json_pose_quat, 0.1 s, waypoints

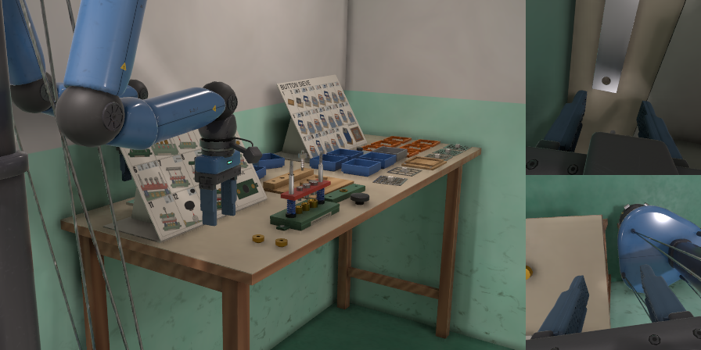R 255 -214 117, 0 0 -100, -100 -9 0, 62. L 494 232 77, -1 0 -100, -2 -100 0, 62. Base. Camera -718 -930 502, 82 52 -25, 53 -85 0
{"right": {"position": [0.255, -0.214, 0.117], "rotation": [0.001, 0.737, -0.676, 0.002], "gripper": 0.062}, "left": {"position": [0.494, 0.232, 0.077], "rotation": [0.000, -1.000, 0.008, 0.005], "gripper": 0.062}, "base": [0.000, 0.000, 0.000]}

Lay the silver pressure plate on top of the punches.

{"right": {"rotation": [0.002, 0.738, -0.675, 0.003]}, "left": {"position": [0.549, 0.240, 0.040], "rotation": [-0.001, -1.000, 0.013, -0.001]}}
